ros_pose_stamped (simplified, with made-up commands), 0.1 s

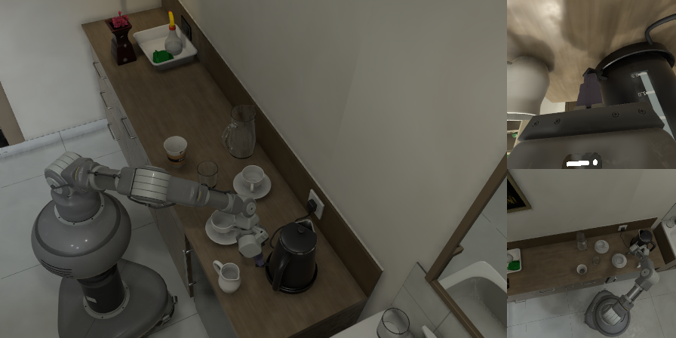R 75 -634 59, -26 -39 -88, 83 -56 0, 0. Camera -773 -796 1530, 63 16 -76, 30 -95 6
pose: {position: {x: 0.0749, y: -0.6338, z: 0.0586}, orientation: {x: 0.857, y: 0.456, z: -0.214, w: 0.113}}
gripper: {position: 0.0000}

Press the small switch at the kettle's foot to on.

pose: {position: {x: 0.0749, y: -0.6340, z: 0.0462}, orientation: {x: 0.857, y: 0.456, z: -0.214, w: 0.113}}
